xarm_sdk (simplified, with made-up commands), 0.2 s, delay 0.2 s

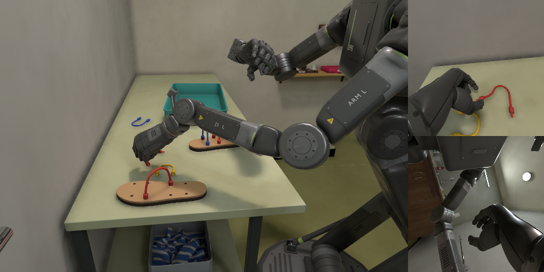R 328 67 299, 8 90 -43, -67 37 65, 27, tips 15 26 124, 21 68 125, 4 68 126, -12 69 122, -27 71 109. L 645 137 47, 27 -41 -87, -83 -55 0, 16, tips 15 -25 124, 15 -68 125, 6 -44 74, -10 -40 66, -22 -39 60. Base. Camera 334 826 454, 17 -89 -42, -98 -19 1
right.set_servo_cartesian([328.2, 66.7, 299.0, 123.9, 38.8, -162.0])
right.set_gripper_position(242)
right.move_thumb(15.2, 25.6, 124.2)
right.move_index(21.0, 67.8, 125.1)
right.move_middle(3.9, 68.0, 125.7)
right.move_ring(-12.4, 68.8, 121.5)
right.move_little(-27.5, 70.9, 109.5)
left.set_servo_cartesian([644.9, 137.0, 47.2, -179.8, -29.5, -56.5])
left.set_gripper_position(140)
left.move_thumb(15.1, -25.2, 124.5)
left.move_index(15.3, -68.2, 125.4)
left.move_middle(6.5, -43.7, 74.3)
left.move_ring(-10.1, -40.1, 65.9)
left.move_little(-21.5, -38.8, 59.7)
base.move(0.0, 0.0, 0.0)

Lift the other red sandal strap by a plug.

right.set_servo_cartesian([328.4, 66.7, 298.9, 123.9, 38.8, -162.1])
right.move_thumb(14.6, 25.6, 123.9)
right.move_index(21.0, 68.0, 125.2)
right.move_middle(3.9, 67.9, 125.7)
right.move_ring(-12.4, 68.7, 121.5)
right.move_little(-27.4, 70.7, 109.4)
left.set_servo_cartesian([648.9, 130.6, 18.5, -179.8, -29.5, -57.0])
left.set_gripper_position(138)
left.move_thumb(15.3, -25.5, 124.2)
left.move_index(15.0, -68.1, 125.6)
left.move_middle(6.6, -43.5, 74.7)
left.move_ring(-10.2, -39.7, 66.7)
left.move_little(-21.2, -38.9, 59.8)
base.move(0.0, -0.1, 0.0)
